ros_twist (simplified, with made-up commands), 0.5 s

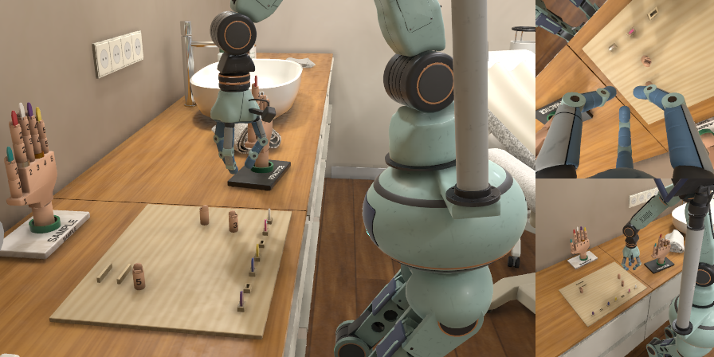R 333 123 129, 0 -1 -100, 92 39 0, 29, tips 0 -23 146, 20 11 147, -20 11 146. Base. Camera 150 1108 482, 12 -93 -36, -99 -12 -1

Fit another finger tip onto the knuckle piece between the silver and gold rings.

twist: {linear: {x: 0.002, y: 0.100, z: -0.094}, angular: {x: 0.01, y: 0.00, z: 0.40}}
gripper: {position: 0.029}
thumb: {thumb_x: 0.000, thumb_y: 0.000, thumb_z: 0.000}
index: {index_x: 0.000, index_y: 0.000, index_z: 0.000}
middle: {middle_x: 0.000, middle_y: 0.000, middle_z: 0.000}
cmd_vel: {linear: {x: 0.000, y: 0.000}, angular: {z: 0.000}}
